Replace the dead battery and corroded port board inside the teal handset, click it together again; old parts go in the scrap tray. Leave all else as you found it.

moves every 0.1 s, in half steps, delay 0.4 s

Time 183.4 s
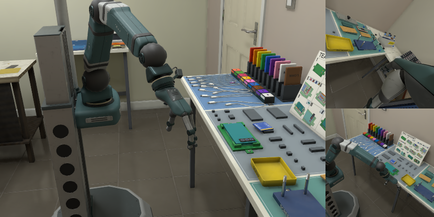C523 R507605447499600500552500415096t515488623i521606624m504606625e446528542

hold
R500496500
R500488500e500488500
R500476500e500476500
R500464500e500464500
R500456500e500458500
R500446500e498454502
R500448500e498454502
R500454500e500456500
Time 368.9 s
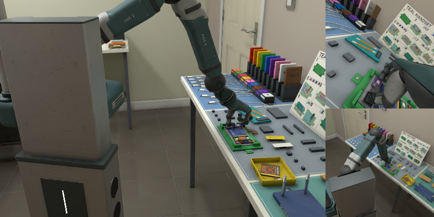C523 R569640528499600509599500514012t517526608i519563608m507545562e505509506

R500502500
R500502500502504500500
hold
R502502500502502500500
R502502500502502500500
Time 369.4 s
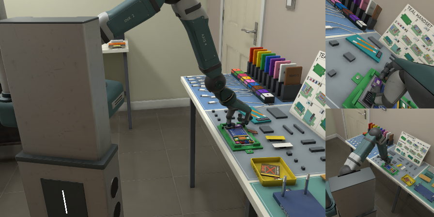C523 R569641528499600508599500514012t517526608i519563608m507545562e505509506

R500502500502504502500
hold
R500502500502502500500
hold
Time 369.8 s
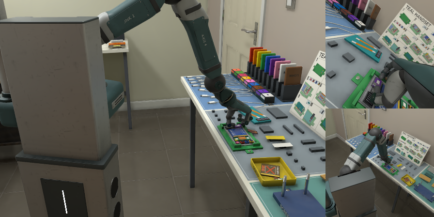C523 R570641528499600510599500512013t517526608i519563608m507545562e505510506

hold
R500502500500500502500t500503498i500495498
Rt500501499i500498499
Rt500499500i500501500
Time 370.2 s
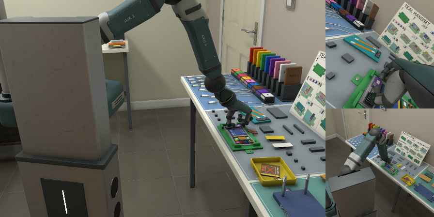C523 R570641528499599511599500510013t517526608i519562607m507545562e505510506

Rt499496500i500503500
Rt499494501i500505500
Rt500497500
Ri500504501
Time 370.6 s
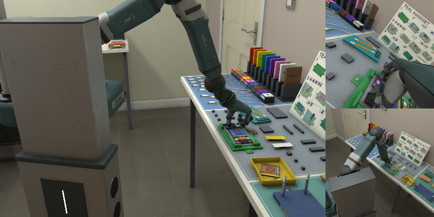C523 R570641528499599511600500510013t517526608i518562607m507545562e505510506

Ri500504501
hold
R502492502i500504502
R502480502i499505502
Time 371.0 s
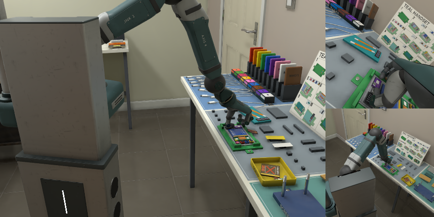C523 R570641528499599511600500510018t516522608i519565606m507545562e505510506

R502474500i499504501m500499502
R500478498t500501499i499501500m500499506
R500486500t500502499m500500507
Ri499499500m500500506
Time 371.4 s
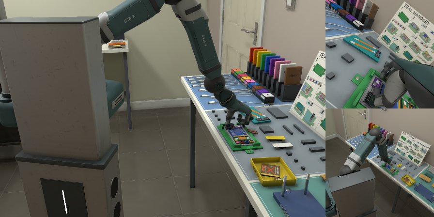C523 R569641528499599511600500510019t517522608i519567607m507545562e505509506

Rt500501499m500500506
Rm500499505
R500500502t501505499i501495500
R506500511500498500500
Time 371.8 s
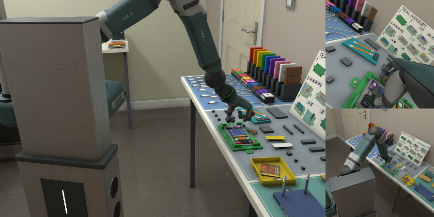C523 R570636528499599511600500510019t517523607i518570608m507544567e503506506

R514500522498494500500i501495500
R525498538498490498500t500502500
R536496553496488499500
R544494567496484499500t500499500
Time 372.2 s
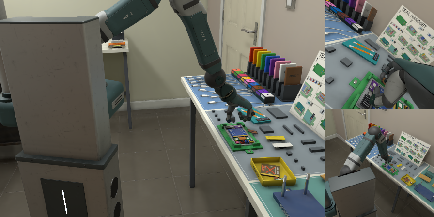C523 R570636529499599511599500510016t517525607i517569608m507544574e503506506

R548494577496482499500t500500499i500497499
R551494582496482499500t500501500i499500500
R551496581496482499500t500501500i500498499
R545496571496486499500i500501500
